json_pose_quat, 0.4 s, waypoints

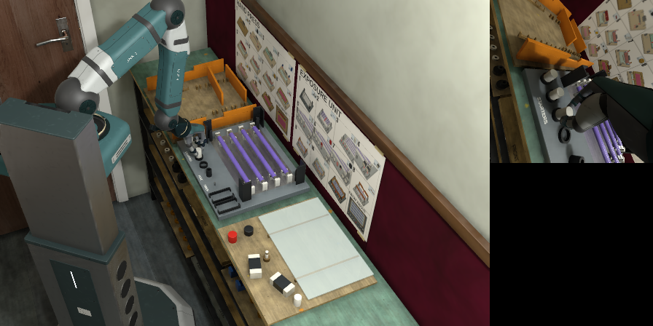R 392 -192 881, -4 -18 -98, 96 -30 1, 7, tips 15 32 124, 15 63 125, 7 45 63. Base. Camera -989 -807 2225, 70 22 -68, 31 -95 0
{"arm": {"position": [0.392, -0.192, 0.881], "rotation": [0.059, 0.802, 0.591, -0.071], "gripper": 0.007, "thumb": [0.015, 0.032, 0.124], "index": [0.015, 0.063, 0.125], "middle": [0.007, 0.045, 0.063]}, "base": [0.000, 0.000, 0.000]}

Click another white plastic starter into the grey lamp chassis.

{"arm": {"position": [0.392, -0.192, 0.878], "rotation": [0.059, 0.802, 0.591, -0.070], "gripper": 0.000, "thumb": [0.017, 0.048, 0.119], "index": [0.018, 0.048, 0.120]}}
